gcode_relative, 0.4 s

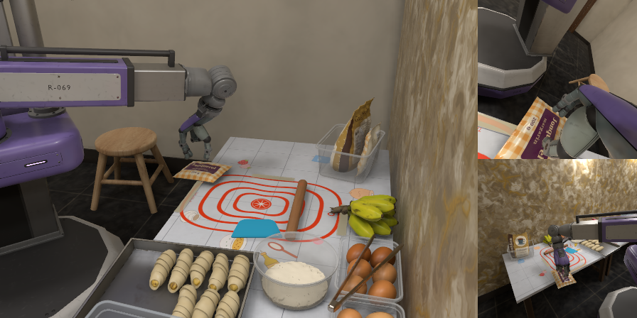R 73 518 59, 12 7 -99, -85 -51 -14, 46, tips 15 17 122, 23 78 123, 6 78 123, -9 31 77, -18 32 70. Camera 1119 85 589, -79 43 -44, 49 87 -3

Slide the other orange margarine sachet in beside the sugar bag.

G91 G1 X-40.3 Y-19.8 Z-16.2 A6.1 B-10.3 C0.7 S47.8
M100 (thumb) 0.1 0.2 -0.2
M100 (index) -0.3 1.5 0.0
M100 (ring) 1.3 0.2 0.4
